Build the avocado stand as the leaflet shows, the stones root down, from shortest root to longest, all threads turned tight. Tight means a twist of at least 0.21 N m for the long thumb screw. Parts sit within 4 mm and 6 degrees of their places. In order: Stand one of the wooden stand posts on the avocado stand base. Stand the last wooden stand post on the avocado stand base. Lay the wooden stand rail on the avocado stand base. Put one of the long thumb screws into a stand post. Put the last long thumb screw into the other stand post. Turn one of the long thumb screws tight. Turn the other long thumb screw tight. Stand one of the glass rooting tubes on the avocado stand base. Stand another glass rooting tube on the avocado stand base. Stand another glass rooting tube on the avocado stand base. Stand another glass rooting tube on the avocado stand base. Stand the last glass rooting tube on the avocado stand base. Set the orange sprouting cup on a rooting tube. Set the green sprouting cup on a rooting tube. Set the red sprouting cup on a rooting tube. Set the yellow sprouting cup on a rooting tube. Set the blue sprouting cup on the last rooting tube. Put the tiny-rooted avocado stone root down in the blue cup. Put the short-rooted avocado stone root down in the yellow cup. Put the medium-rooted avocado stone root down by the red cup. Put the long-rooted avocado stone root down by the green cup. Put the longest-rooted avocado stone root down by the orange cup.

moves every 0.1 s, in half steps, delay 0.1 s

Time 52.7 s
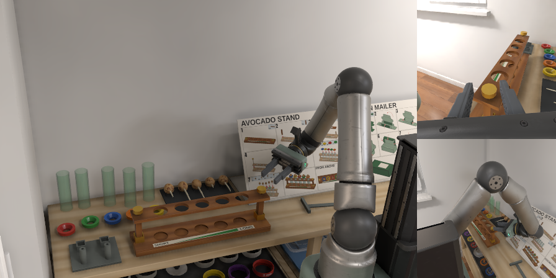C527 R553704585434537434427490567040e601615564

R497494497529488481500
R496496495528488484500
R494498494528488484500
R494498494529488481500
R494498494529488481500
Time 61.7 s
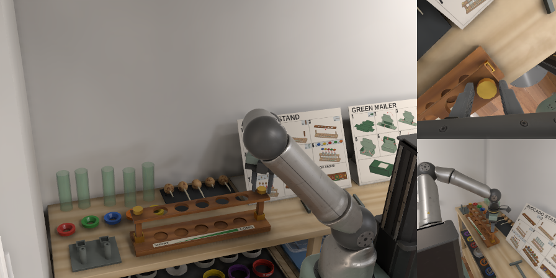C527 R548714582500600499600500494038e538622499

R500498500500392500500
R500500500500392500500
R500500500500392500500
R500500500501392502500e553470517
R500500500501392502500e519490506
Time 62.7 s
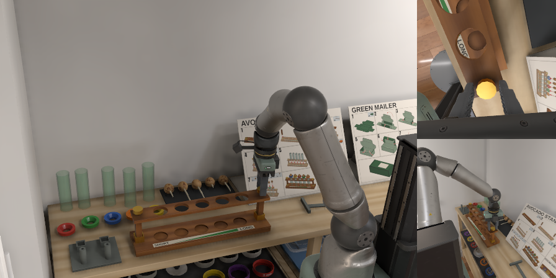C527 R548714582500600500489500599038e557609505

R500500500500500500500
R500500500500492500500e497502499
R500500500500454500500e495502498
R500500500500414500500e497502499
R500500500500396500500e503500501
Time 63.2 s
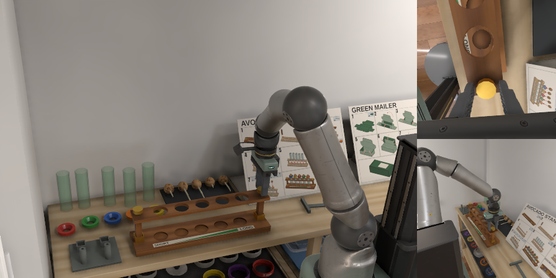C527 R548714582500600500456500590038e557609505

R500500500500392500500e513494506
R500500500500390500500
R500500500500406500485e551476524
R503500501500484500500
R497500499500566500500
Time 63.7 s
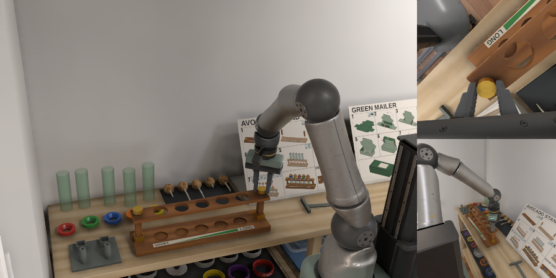C527 R549714582500600500407500536029e563606508

R499500498500604500500
R498500501500610500500e421544469
R498500501500610500490
R498500501500610500500
R498500501499608498500e426558477
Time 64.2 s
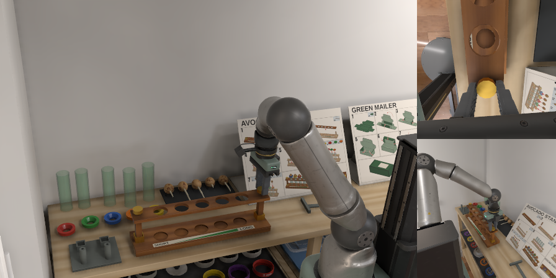C527 R549714582500600500482500598029e544617500

R498500501499608498500
R498500501500608500500
R500500500500608500500e439564490
R500500500500608500500
R500500500500610500500
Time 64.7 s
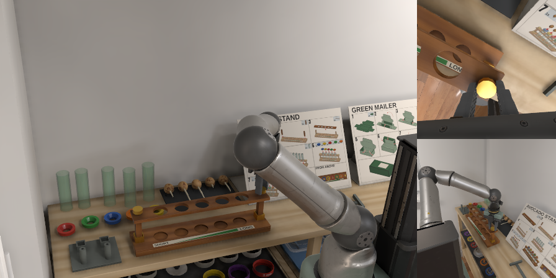C527 R548714582500600500576500565029e527634497

R500500500500610500500e451566500
R500500500499610498500
R500500500499608498500
R500500500500608500500e464562506
R501500502501610497500
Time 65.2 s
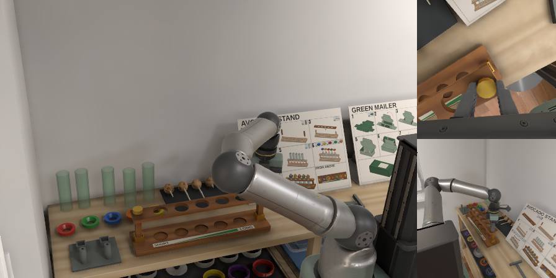C527 R548714582500600500594500467029e515651498

R501500502499610498500e470560511
R500500500500608500500
R500500500500608500500e477558512
R502500499499608498500
R500500500499608498500
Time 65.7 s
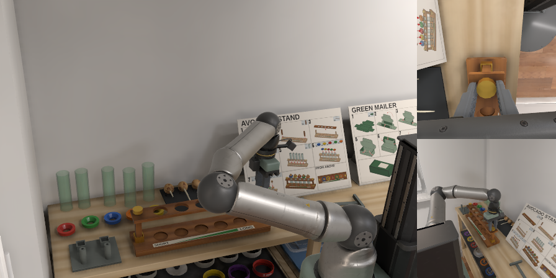C527 R548715582500600500519500402029e509667501

R500500500500608500500e496516506
R500500500500610500500e497510503
R502500499500610500500e500500500
R500502500500608500500e503492497
R500502500500608500500e500502500
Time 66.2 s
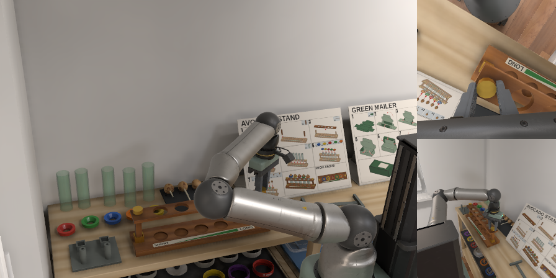C527 R548715582500600500432500427029e508670502

R500502500500610500500e500500500
R500502500500610500500e499504503
R500502500500594500510
R500502500500516500509
R500500500500434500500e509470490
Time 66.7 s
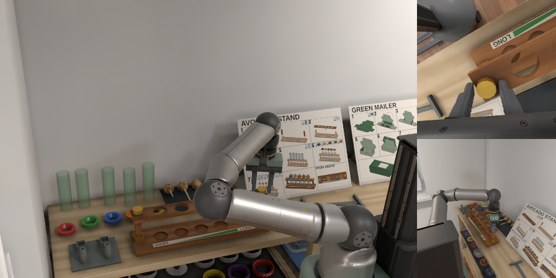C527 R548715582500600500400500508039e507671503

R501498497500398500500
R500500500500392500500e518448485
R500500500500392500500
R500500500500390500500e523446488
R500500500500390500500
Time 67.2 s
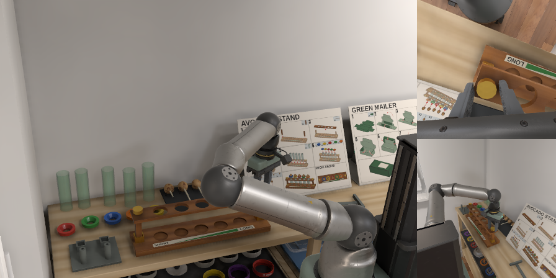C527 R548715582500600500445500416038e513656499

R500500500500392500500
R500498500502392499500e531446491
R500500500502390499500
R500500500500392500500
R500500500500392500500
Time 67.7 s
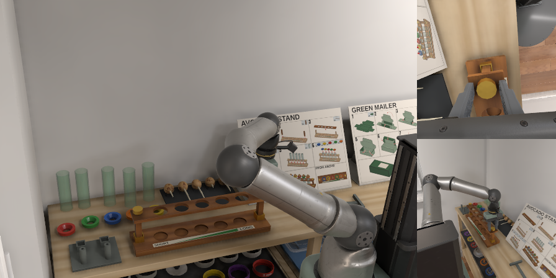C527 R548715582500600500545500411038e523639497

R500500500500392500500e542446500
R500500500500392500500
R500500500500390500500
R500498500500392500500
R500498500500392500500
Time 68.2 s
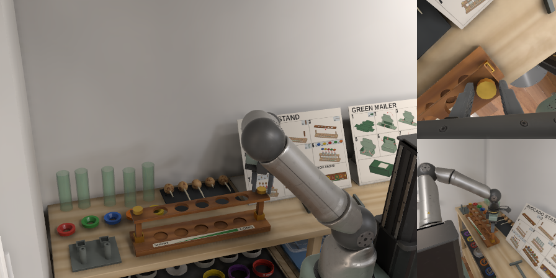C527 R548715582500600499600500494038e537623499

R500500500500392500500
R500500500501392502500
R500500500501392502500
R500500500500392500500e554468519
R500500500500392500500e525486510
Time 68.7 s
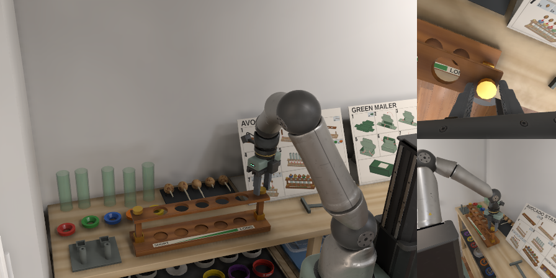C527 R549715582500600500555500583038e555610504

R498500501500392500500e510494505
R500500500500400500500e508496504
R500500500500438500500e504498501
hold
R500500500500498500500
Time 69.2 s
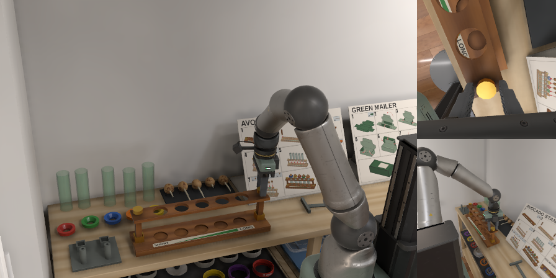C527 R548715582500600500489500599038e557609505

hold
R500500500500492500500e497500499
R500500500500454500500e497500499
R500500500500414500500e493504498
R500500500500396500500e495502498
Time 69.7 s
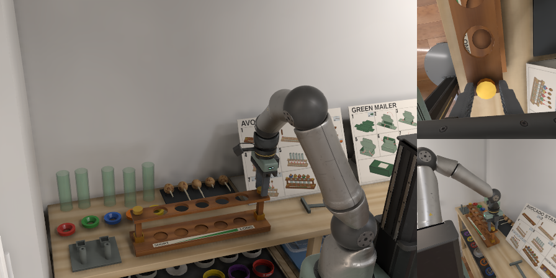C527 R548715582500600500456500590038e557609505

R500500500500392500500e518492508
R502500499498390501500
R500500500500406500485
R500500500500484500500
R500500500500566500500e450522478
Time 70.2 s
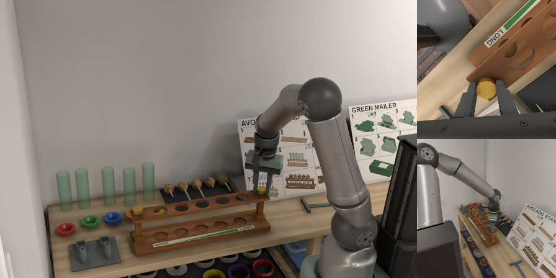C527 R549715582500600500407500536029e565605509

R500500500500604500500
R500500500500612500500
R500500500499610498490
R500500500499610498500
R498500501499610498500e424558476
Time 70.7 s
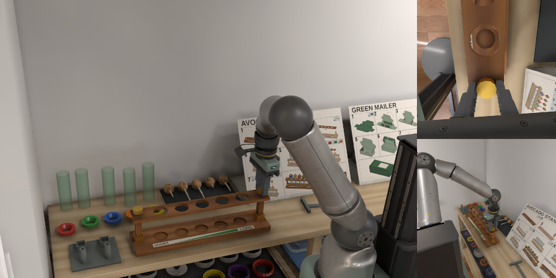C527 R549715582500600500482500598029e545617501

R498500501499608498500
R498500501499608498500
R500500500502608499500e438564488
R500500500502608499500
R500500500502608499500e447566495
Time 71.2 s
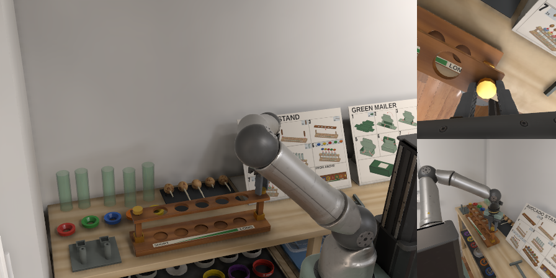C527 R548715582500600500576500565029e527633497

R500500500499608498500
R500500500499610498500e456566501
R500500500501608497500
R501500502501608497500e463562505
R501500502499610498500
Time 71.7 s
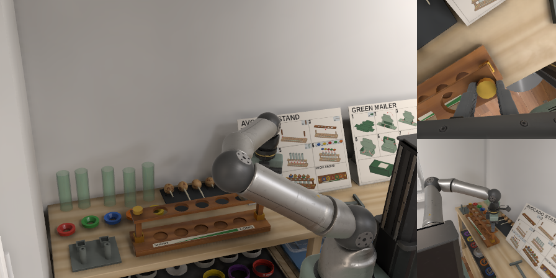C527 R548715582500600500594500467029e516650498

R500500500499608498500e470560511
R500500500501608497500
R500500500499608498500e477558512
R500500500500610500500
R500500500500610500500e483554517
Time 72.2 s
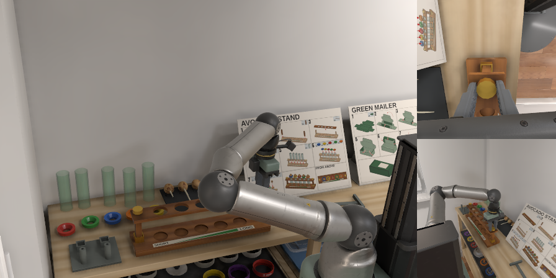C527 R548715582500600500529500404029e510663500

R500500500500608500500e492524507
R500500500500608500500
R500500500500610500500e500500500
R500500500500610500500
R500500500500608500500e501496497
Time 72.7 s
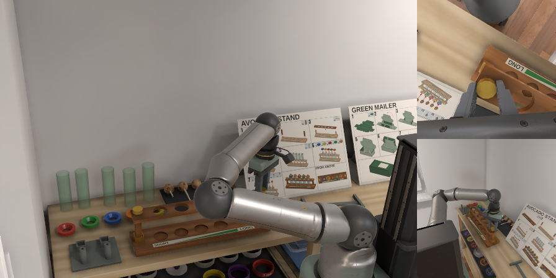C527 R548715582500600500424500435029e507671502

R500500500500608500500
R500500500500608500500
R500500500500594500510
R500500500500516500509e498506501
R500500500500434500500
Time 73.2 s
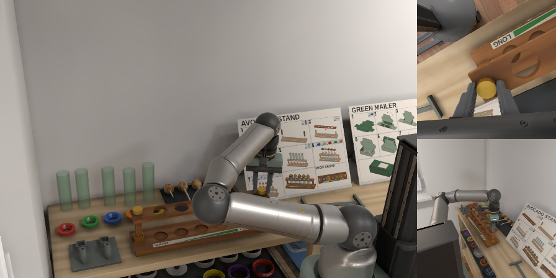C527 R548715582500600500400500503039e507675504

R500500500500398500500e512456485
R500500500500392500500
R500500500500392500500e518446485
R499500498500390500500
R499500498500390500500e521450486
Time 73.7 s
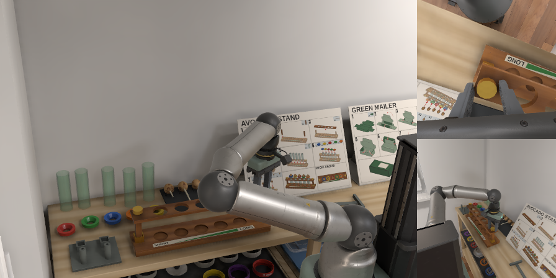C527 R548715582500600500445500416038e511660499

R502500499500390500500
R501500502502392499500
R500500500502392499500e530446489
R500500500499392498500
R500500500500392500500
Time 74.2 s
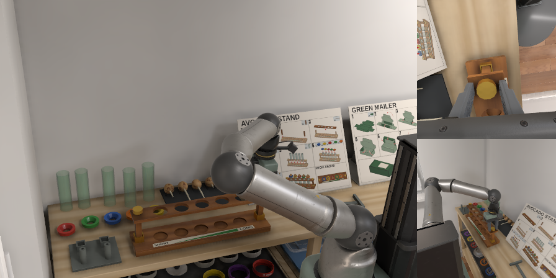C527 R548715582500600500545499411038e519645497

R500498500500392500500e539442497
R500498500500392500500
R500500500500390500500
R502500499500390500500e553442505
R500500500500392500500
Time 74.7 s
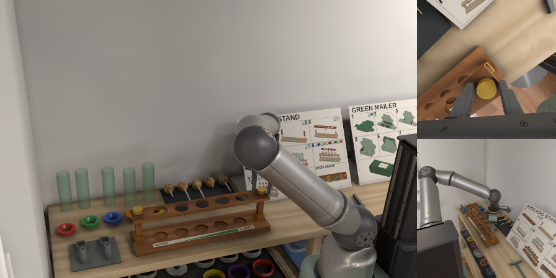C527 R549715582500600500600500494038e532628498

R498500501500392500500
R500500500500392500500
R500500500500392500500
R500500500500392500500
R500498500501392502500e569456526
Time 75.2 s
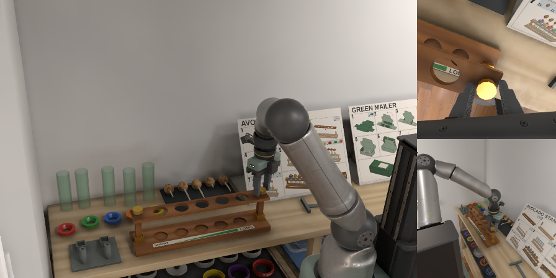C527 R548715582501600500555500584038e551613503

R500498500501392502500e545472518
R500500500500400500500e515492507
R500502500499438498500
Re498502501
hold
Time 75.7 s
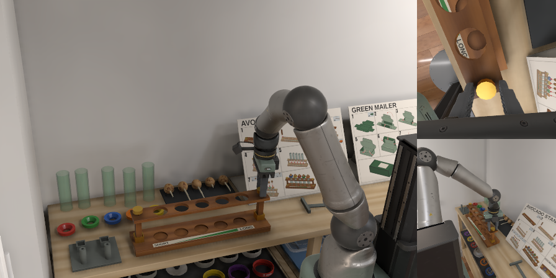C527 R549715582500600500489500599038e557609505

R499500498500500500500
hold
R500500500500492500500
R500500500500454500500e501500502
R500500500498414501500e496502499
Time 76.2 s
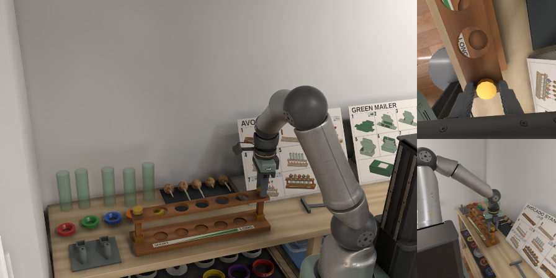C527 R549715582500600500473500596038e557609505

R500500500500396500500e500500500
R500500500500392500500e512494504
R500500500500392500500
R501500502500406500485e551476524
R500498500500484500500
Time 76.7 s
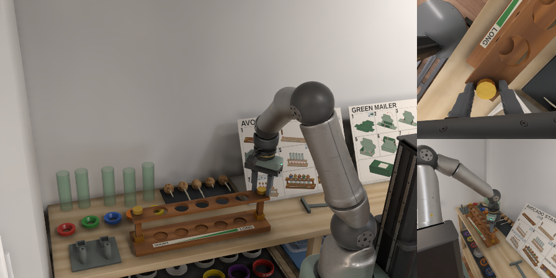C527 R549715582500600500405500532029e564606508

R499500498500566500500
R499500498500602500500
R498500501500610500500e421544469
R498500501500610500490
R498500501500610500500
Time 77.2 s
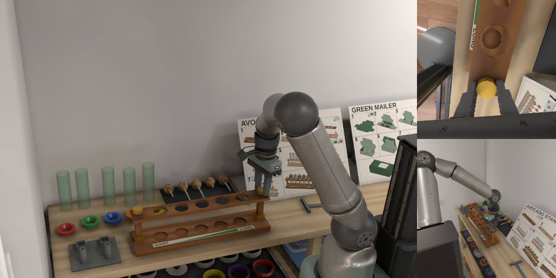C527 R549715582500600500453500588029e552612503

R498500501500608500500e426558477
R498500501500608500500
R498500501499608498500
R500500500499610498500e438564488
R500500500500610500500
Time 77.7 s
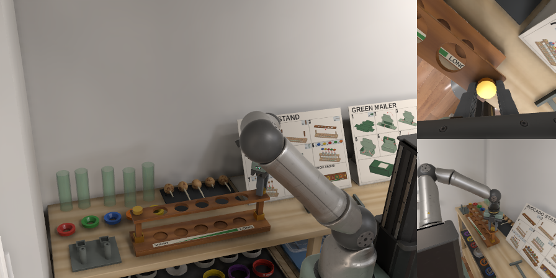C527 R548715582500600499561500579029e530631497

R500500500502608499500e449564495
R500500500501608497500
R500500500499608498500e456564503
R500500500499608498500
R501500502499610498500e464562506
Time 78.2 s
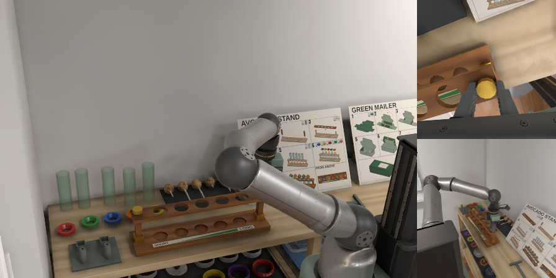C527 R548715582500600500600500498029e519644497

R503500501501608497500
R503500501501608497500e472560510
R503500501499610498500e471562513
R503500501499610498500
R503500501499608498500e479554514
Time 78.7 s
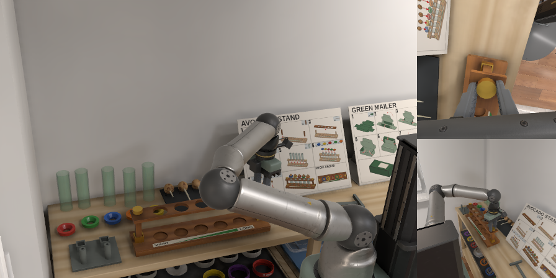C527 R548715582500600500548500412029e511661500

R502500499499608498500
R502500499499608498500e494522506
R502500499500610500500
R502500499500610500500e501502502
R502500499500610500500
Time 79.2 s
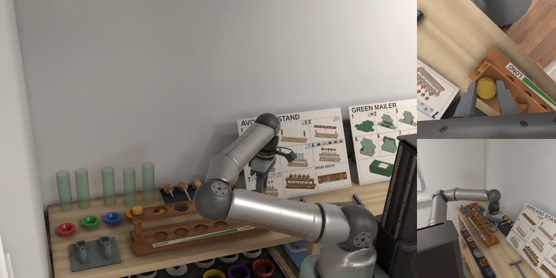C527 R548715582500600500448500415029e508671502

R502500499500608500500e500498500
R502500499500608500500
R502500499500608500500
R500500500500594500510
R500500500500520500509e499508504
